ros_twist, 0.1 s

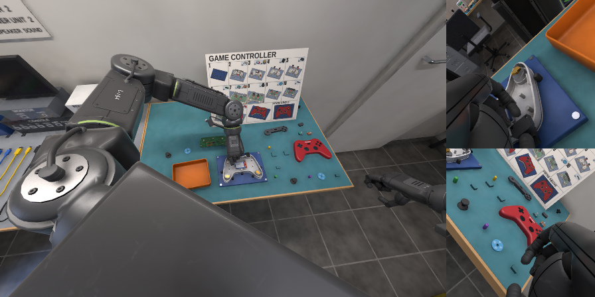R 429 -302 122, 0 0 -100, 65 76 0, 15, tips 14 20 91, 14 59 91, 5 37 63, -8 34 56, -17 33 50. L 378 144 23, 0 0 -100, 79 61 0, 13, tips 14 -22 90, 14 -57 92, 6 -37 62, -9 -34 53, -18 -34 48. Base. Head 29 59. Camera 113 32 569, 45 25 -85, 48 -88 0

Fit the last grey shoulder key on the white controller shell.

right_twist: {linear: {x: 0.000, y: 0.000, z: 0.000}, angular: {x: 0.00, y: 0.00, z: 0.00}}
right_gripper: {position: 0.015}
right_thumb: {thumb_x: 0.000, thumb_y: 0.000, thumb_z: 0.000}
right_index: {index_x: 0.000, index_y: 0.000, index_z: 0.000}
right_middle: {middle_x: 0.000, middle_y: 0.000, middle_z: 0.000}
right_ring: {ring_x: 0.000, ring_y: 0.000, ring_z: 0.000}
right_little: {little_x: 0.000, little_y: 0.000, little_z: 0.000}
left_twist: {linear: {x: 0.000, y: 0.000, z: 0.025}, angular: {x: 0.00, y: 0.00, z: 0.00}}
left_gripper: {position: 0.012}
left_thumb: {thumb_x: 0.000, thumb_y: 0.000, thumb_z: 0.000}
left_index: {index_x: 0.000, index_y: 0.000, index_z: 0.000}
left_middle: {middle_x: 0.000, middle_y: 0.000, middle_z: 0.000}
left_ring: {ring_x: 0.000, ring_y: 0.000, ring_z: 0.000}
left_little: {little_x: 0.000, little_y: 0.000, little_z: 0.000}
cmd_vel: {linear: {x: 0.000, y: 0.000}, angular: {z: 0.00}}
head: {pan: 0.00, tilt: 0.00}
